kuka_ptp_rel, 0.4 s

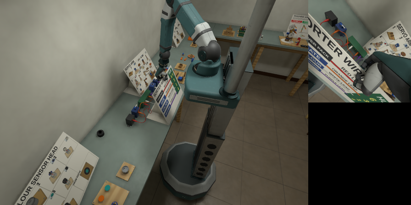R joints 37 48 128 -5 -33, 329 -207 235, -50 -4 -86, 86 -10 -50, 0, tips 18 34 107, 20 48 106, 6 47 66. Torso joints 943. Base. Camera 119 848 1043, 19 -69 -70, -96 -27 0

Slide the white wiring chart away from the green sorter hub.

PTP_REL {A1 0.12, A2 0.85, A3 -0.33, A4 -0.79, A5 0.31}
